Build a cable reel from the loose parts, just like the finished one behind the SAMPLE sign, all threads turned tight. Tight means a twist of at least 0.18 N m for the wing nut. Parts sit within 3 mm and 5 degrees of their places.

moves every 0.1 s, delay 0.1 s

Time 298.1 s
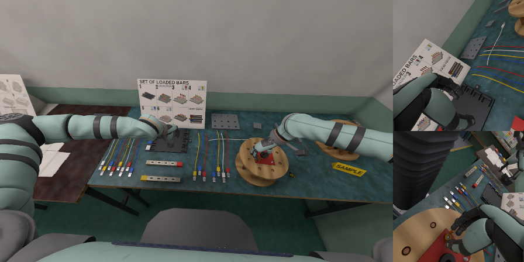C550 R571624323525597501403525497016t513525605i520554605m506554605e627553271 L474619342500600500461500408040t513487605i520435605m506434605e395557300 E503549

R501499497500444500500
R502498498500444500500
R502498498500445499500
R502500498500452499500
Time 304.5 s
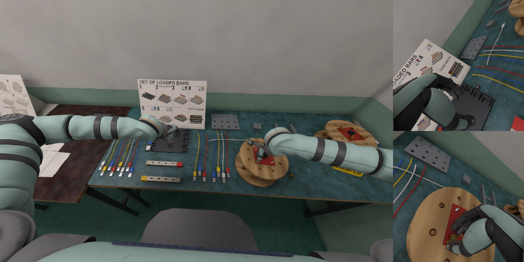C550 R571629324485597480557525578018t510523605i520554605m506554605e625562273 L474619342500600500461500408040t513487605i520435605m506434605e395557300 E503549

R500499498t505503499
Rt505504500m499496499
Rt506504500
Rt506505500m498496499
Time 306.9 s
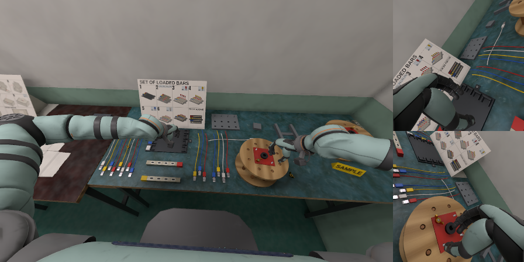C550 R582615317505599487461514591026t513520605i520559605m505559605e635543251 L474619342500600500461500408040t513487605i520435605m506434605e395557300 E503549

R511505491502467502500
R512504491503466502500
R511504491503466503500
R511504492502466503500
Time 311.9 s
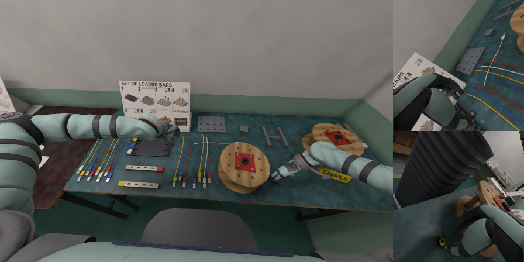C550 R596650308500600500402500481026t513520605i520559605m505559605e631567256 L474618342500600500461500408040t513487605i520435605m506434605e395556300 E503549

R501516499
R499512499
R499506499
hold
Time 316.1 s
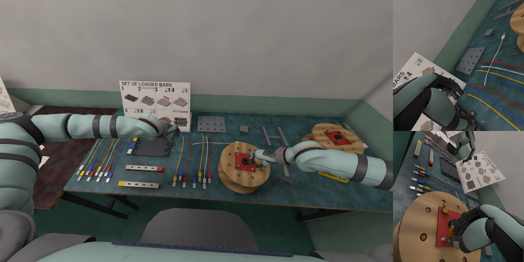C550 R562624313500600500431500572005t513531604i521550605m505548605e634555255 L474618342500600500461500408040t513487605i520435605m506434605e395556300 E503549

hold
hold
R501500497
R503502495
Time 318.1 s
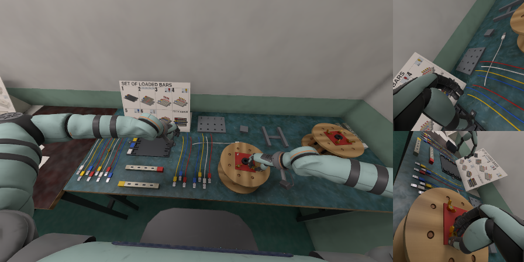C550 R563629312499600499431500573006t512531604i520550605m505548605e633558254 L474618342500600500461500408040t513487605i520435605m506434605e395556300 E503549

R496495500490507491500t500499500i500499500m500499500
R495495500488516490500i500501500m500501500
R496495500487527491500t500499500i500502500m500501500e489506526
R498496499491541495500t500498500i500503500m500502500e490507521
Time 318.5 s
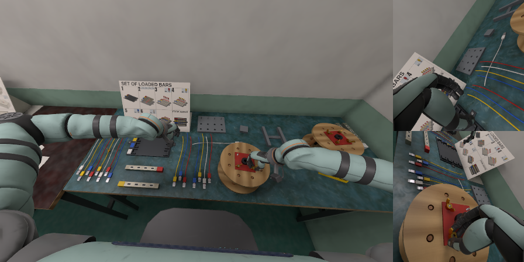C550 R562628312509598484447519583009t511529604i520550605m505550605e631560260 L474618342500600500461500408040t513487605i520435605m506434605e395556300 E503549

R499497499497552498500m500501499
R500497499500557499500i500501500
R501497500500557499500
R502498501500550500500
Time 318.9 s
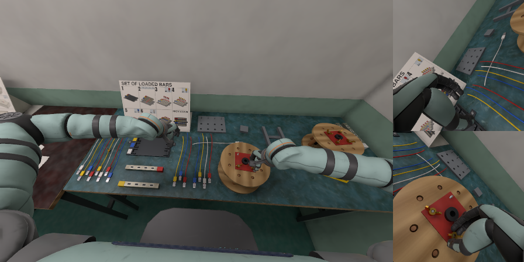C550 R561627312494597475520525595014t511527604i520553605m505554606e627564268 L474618342500600500461500408040t513487605i520435605m506434605e395556300 E503549

R502498500501537500500m500496498
R500494499501502499500
R499490498500467499500m499496498
R498488497500450500500m499497499
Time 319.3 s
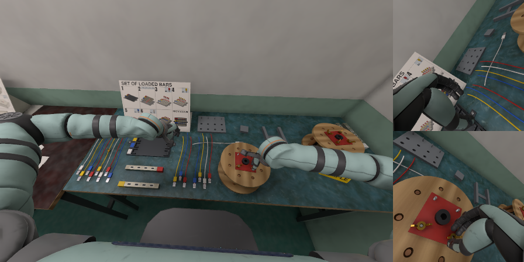C550 R562626312489597478544525586013t511527604i520553605m505552604e624566272 L474618341500600500461500408040t513487605i520435605m506434605e395556299 E503549

R498489498500444500500
R498492498500443500500t501499500m500501501
R498496499500444501500m501503501
R498498499500444501500t501498500i500501500m501503501
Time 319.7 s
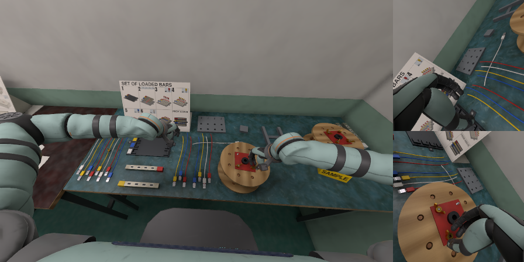C550 R561623312509597476466526591012t512527604i520553605m504551604e629560266 L474618342500600500461500408040t513487605i520435605m506434605e395556300 E503549

R499498498501443501500
R499499497501444501500
R500499497500445500500
R500498497500444500500
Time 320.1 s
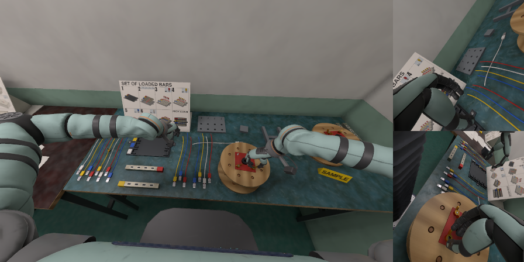C550 R562623311523597491410525535016t512525604i520553605m505553605e629557266 L474618342500600500461500408040t513487605i520435605m506434605e395556300 E503549

R500498497500443500500
R501498497500444500500
R502498498500444500500
R502499498500444500500
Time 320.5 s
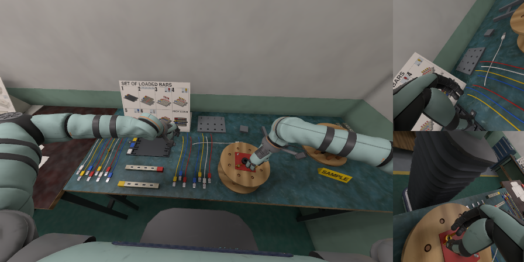C550 R562623311522597512414525455016t512525604i520554605m505553605e626558272 L474618342500600500461500408040t513487605i520435605m506434605e395556300 E503549

R501499498500444499500
R502499499501445499500
R502500500500452500500
R500507499500484499500
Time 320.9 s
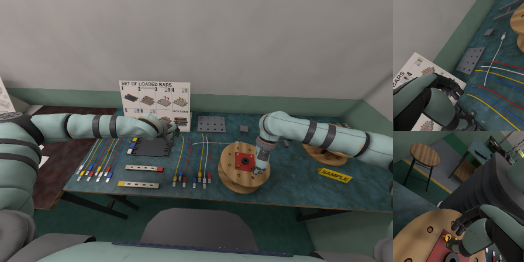C550 R563623311505597524476525406016t512525604i520554605m505553605e620560280 L474618342500600500461500408040t513487605i520435605m506434605e395556300 E503549

R499514499500520499500
R499510499500542500500
R499502500501552500500
R499499500501556500500
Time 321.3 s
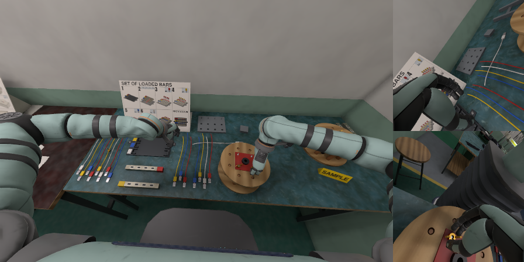C550 R562627311514597520446524419016t512525604i520554605m505554605e620563279 L474618342500600500461500408040t513487605i520435605m506434605e395556300 E503549

R499499500500558500500e514499478
R499499501500558500500m500499500
R499499501501557500500
R499499501501558500500m500498500
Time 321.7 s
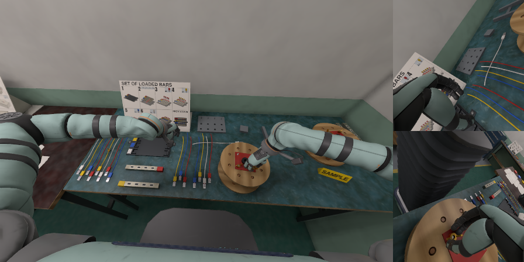C550 R562627311525597502404525489017t512525604i520554605m506555605e626561271 L474618342500600500461500408040t513487605i520435605m506434605e395556300 E503549

R499499501500558500500
R500498500501558501500
R501499500501558500500m500497499
R501499500500558500500e498513497
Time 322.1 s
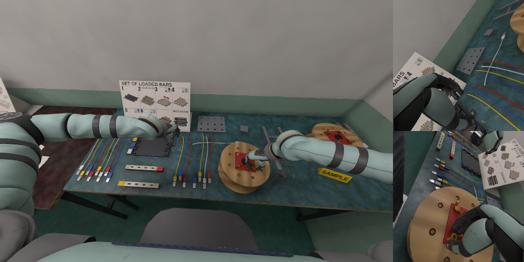C550 R562627311518597482430525567017t512525604i520554605m506555606e629560265 L474618342500600500461500408040t513487605i520435605m506434605e395556300 E503549

R501499500501558500500
R501499500501558499500m499496499
R502499500501558499500
R503498500501558499500m499495499
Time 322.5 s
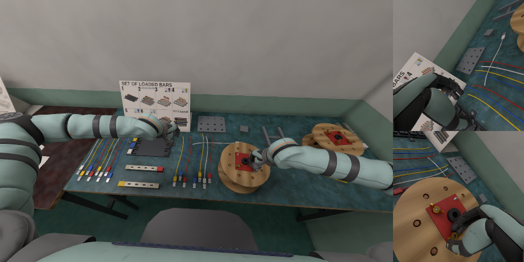C550 R561627312498597475507525596017t512525604i520554605m506555606e628566266 L474618342500600500461500408040t513487605i520435605m506434605e395556300 E503549

R502498500500553499500
R501499500500533499500
hold
Rm500496498
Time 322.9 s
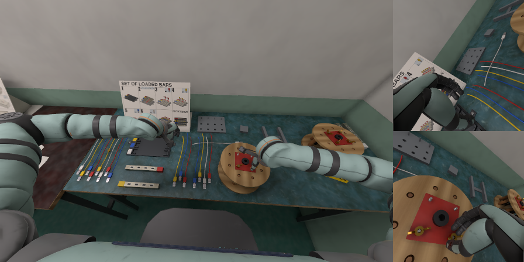C550 R562628312484597481562525574016t512525604i520554605m505553606e622570273 L474618342500600500461500408040t513487605i520435605m506434605e395556299 E503549

hold
R500498498
Rm499497498
R499495499500486500500
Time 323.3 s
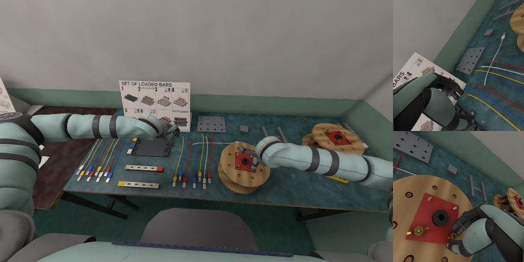C550 R562628312484597481562525574016t512525604i520554605m506553605e622570273 L474618342500600500461500408040t513487605i520435605m506434605e395556300 E503549

R498491499500465500500
R498489498500452500500
R498488498501446500500m500500501
R498490498501444500500m501502501
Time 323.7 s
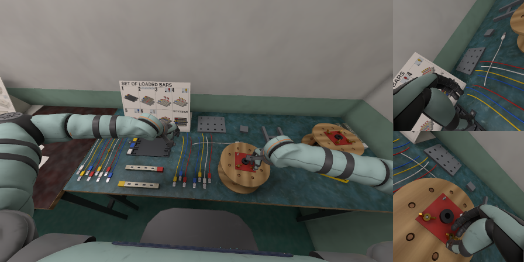C550 R561625312494597475525525594015t512525604i520554605m505551604e626567269 L474618342500600500461500408040t513487605i520435605m506434605e395556300 E503549

R498495498500444500500m501503501
R498498499500444500500
R499498498500444501500
R499498497500444501500
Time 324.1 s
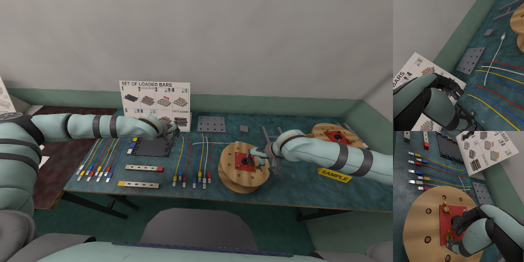C550 R561623312517597481438525574016t512525604i520554605m506553605e629561264 L474618342500600500461500408040t513487605i520435605m506434605e395556300 E503549

R499498497500444500500
R500499497500444500500
R501499497500444500500
R501499497500444500500
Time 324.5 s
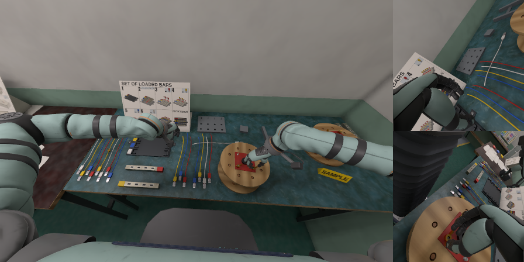C550 R562623311525597499403525503016t512525604i520554605m506554605e628560267 L474618342500600500461500408040t513487605i520435605m506434605e395556300 E503549

R501498498500444500500
R501498498500444500500
R501499498500444499500
R502499499500444499500
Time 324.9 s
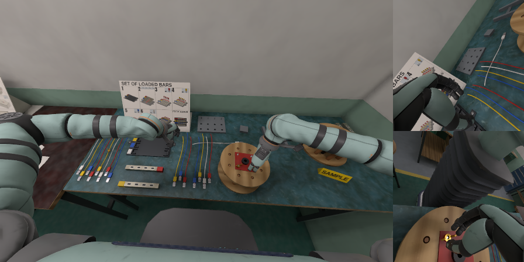C550 R562623311518597516427524436016t512525604i520554605m506554605e623562275 L474618342500600500461500408040t513487605i520435605m506434605e395556300 E503549

R502498500500446499500
R501504499
R500513498500506500500e499513496
R499513499501534500500e506513487
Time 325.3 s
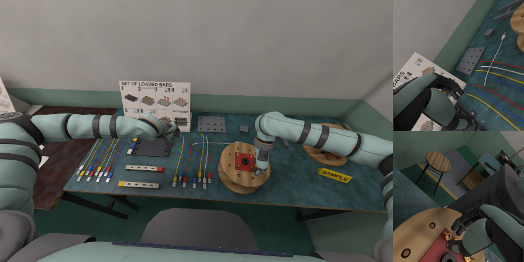C550 R562625312504597524482524405016t512525604i520554605m506554605e618563282 L474618342500600500461500408040t513487605i520435605m506434605e395556300 E503549

R499505500501549499500
R499500500500555500500
R499498500500558500500
R499498500501558500500
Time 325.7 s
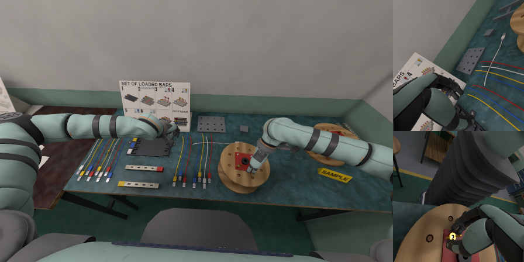C550 R562627312520597514422525442017t512525604i520554605m506555605e622565276 L474618342500600500461500408040t513487605i520435605m506434605e395556300 E503549

R499499501501558500500m499498500
R499499501500558501500t501503500i500499500
R499499501501557501500t501507498i500497499m499496498
R500499501501558500500t501510497i499496499m500495498e506501486
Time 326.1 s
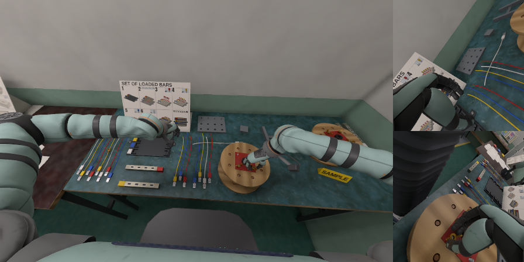C550 R562627312524597494406525523016t512525604i520553605m505555605e628563267 L474618342500600500461500408040t513487605i520435605m506434605e395556300 E503549

R500499501500558500500t501508498
R500498500500558500500t501505499
R500498500501558500500t501504499
R500498500501558500500t501502500
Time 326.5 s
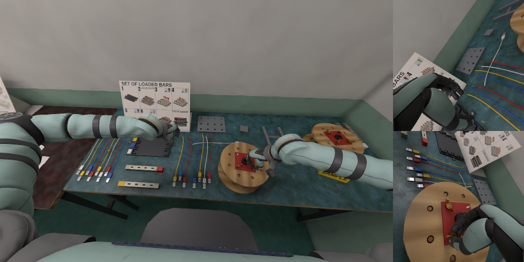C550 R562627312511597477458525587007t512532603i519550604m506553604e629564263 L474618342500600500461500408040t513487605i520435605m506434605e395556300 E503549

R500499500500558500500t501500501i501501501m500498500
R501499500500558499500t501498501m500499500
R501499500500557499500t501498501
R500496501501528499500m500498500
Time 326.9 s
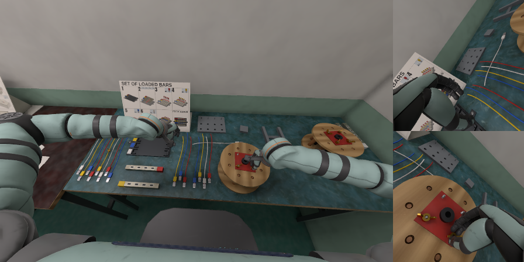C550 R561627312489597477540525588008t512531603i520551605m506553605e625570268 L474618342500600500461500408040t513487605i520435605m506434605e395556300 E503549

R498492500500484499500t501499500
R498489498500456499500t502497500i500502500m499500500
R498489497500446500500t501495500i500503500m500502500
R498491497500444500500t500495501
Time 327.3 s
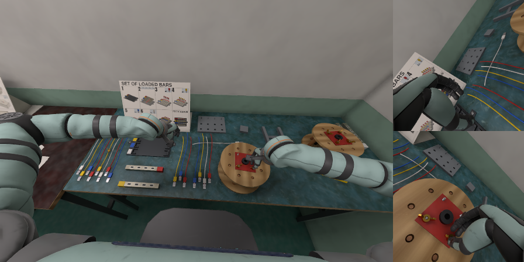C550 R561624312496597475515525596010t513529604i520551605m505552605e626569268 L474618342500600500461500408040t513487605i520435605m506434605e395556300 E503549

R498495497500443500500
R499498498500443500500e505492493
R499499498500444500500
R499499497500444500500
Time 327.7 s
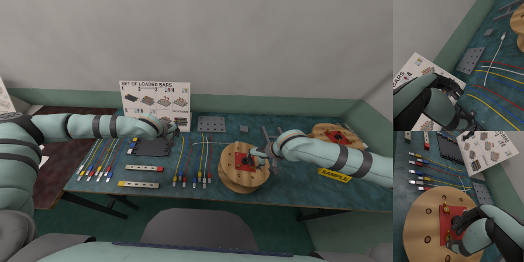C550 R561623312516597481437525574016t512525605i520554605m506554605e629563263 L474618342500600500461500408040t513487605i520435605m506434605e395556300 E503549

R499498497500444500500
R500498497500444500500
R501499496500444500500e490507516
R501499497500444500500e488510518
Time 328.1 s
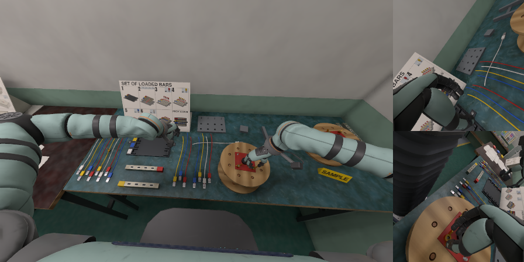C550 R562623312525597500403525502016t512525605i520554605m506554605e628562266 L474618342500600500461500408040t513487605i520435605m506434605e395556300 E503549

R501498498500444500500
R501498498500444500500
R502498498500444499500
R502499499500445499500
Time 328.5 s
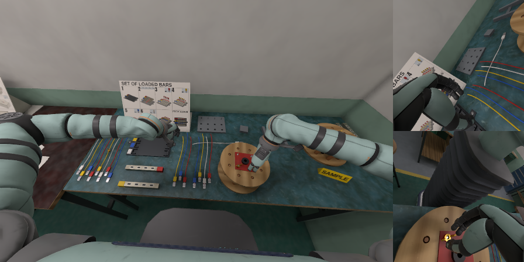C550 R562623311516597519434524429016t512525605i520554605m506554605e623565274 L474618342500600500461500408040t513487605i520435605m506434605e395556300 E503549

R502499499500447499500
R501504499
R499513499500507499500
R499513499500534500500
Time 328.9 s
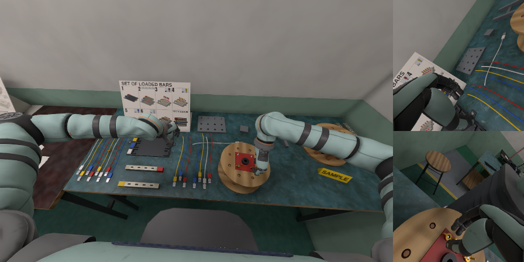C550 R562625312504597524482524405016t512525605i520554605m506554605e618566281 L474618342500600500461500408040t513487605i520435605m506434605e395556300 E503549

R500505500501549500500
R499499500501555500500
R499498500500557500500e513501478
R498499501500558500500
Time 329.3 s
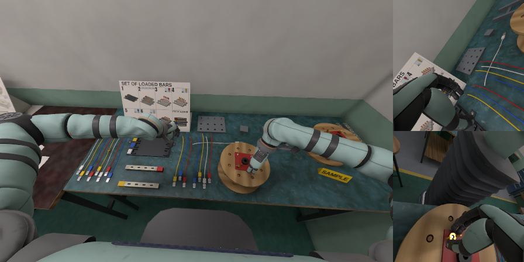C550 R562627312520597515422525442017t512525605i520554605m506555605e622567275 L474618342500600500461500408040t513487605i520435605m506434605e395556300 E503549

R498499501501558500500m499498500
R499499501501557500500
R500499501501557501500m499497500
R500499501501558501500
